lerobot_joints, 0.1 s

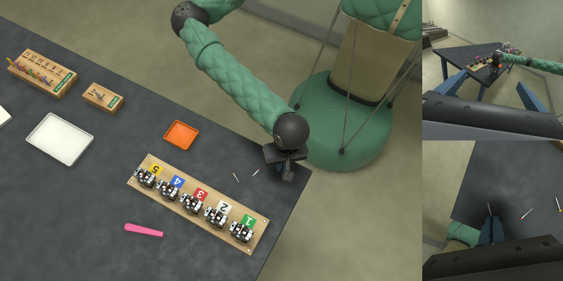R joints 69 29 -75 102 73 -98 -154, 747 -15 13, 0 0 -100, 70 -72 -1, 4. L joints 10 49 22 132 -74 66 -19, 584 355 317, 49 -85 -20, -86 -51 5, 110. Torso joints 628. Camera 1220 114 1056, -37 -29 -88, -56 83 -4
{"right_j1.pos": 69.5, "right_j2.pos": 28.6, "right_j3.pos": -74.7, "right_j4.pos": 102.0, "right_j5.pos": 73.3, "right_j6.pos": -98.1, "right_j7.pos": -154.5, "right_grip.pos": 3, "left_j1.pos": 9.8, "left_j2.pos": 49.0, "left_j3.pos": 22.0, "left_j4.pos": 131.6, "left_j5.pos": -73.6, "left_j6.pos": 66.2, "left_j7.pos": -19.3, "left_grip.pos": 100, "t1.pos": 627.6}

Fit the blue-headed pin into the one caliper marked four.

{"right_j1.pos": 69.7, "right_j2.pos": 28.6, "right_j3.pos": -74.6, "right_j4.pos": 102.1, "right_j5.pos": 73.5, "right_j6.pos": -98.3, "right_j7.pos": -154.4, "right_grip.pos": 0, "left_j1.pos": 9.8, "left_j2.pos": 49.0, "left_j3.pos": 22.0, "left_j4.pos": 131.6, "left_j5.pos": -73.6, "left_j6.pos": 66.2, "left_j7.pos": -19.3, "left_grip.pos": 100, "t1.pos": 627.6}
